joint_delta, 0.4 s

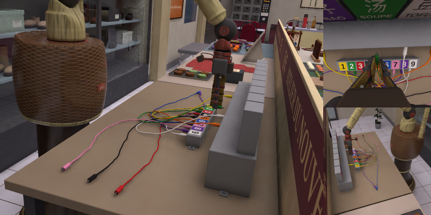R joints -1 39 31 70 0 39 1, 699 10 112, 0 0 -100, 0 -100 0, 10. Torso joints 348. Base. Camera 839 -1136 486, -28 90 -34, 94 32 7

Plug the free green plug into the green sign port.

R501503498497500503500490 B500500500
